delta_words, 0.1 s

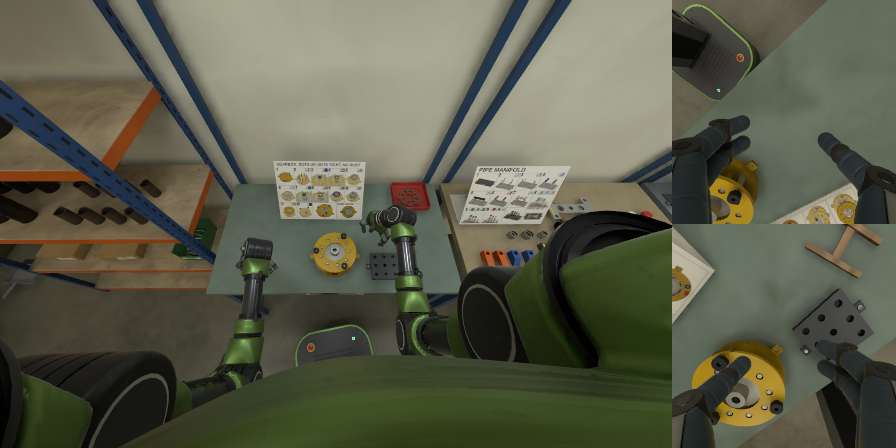R 155 846 426, -1 100 0, 79 1 -62, 68, tips 0 -43 146, 12 41 147, -12 42 147. L -285 857 318, 1 100 0, -72 1 70, 70, tips 0 44 145, 12 -43 147, -12 -42 146. Base. Head -11 60. Camera 1828, 0 87 50, 100 0 0

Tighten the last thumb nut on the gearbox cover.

R right 18 up 2 near 7 cw 2 tipright 1 open 2t500499500i500501500m500501500 L left 48 up 12 away 4 ccw 7 tipleft 1 open 1t500500500i500500500m500500500 B500500500
